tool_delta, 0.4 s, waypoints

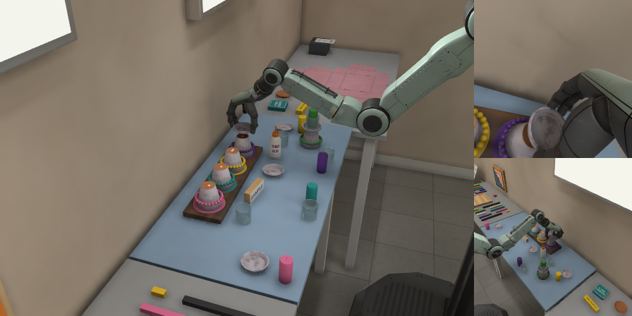R 17 752 1454, 0 100 1, -74 -1 68, 69, tips 20 12 149, 31 100 150, 8 100 150, -13 51 67. Base. Camera 1699, 0 52 85, 100 1 0

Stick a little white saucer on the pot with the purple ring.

R512493500501500500485t500510500i500495500m500495500r500500500 B500500500
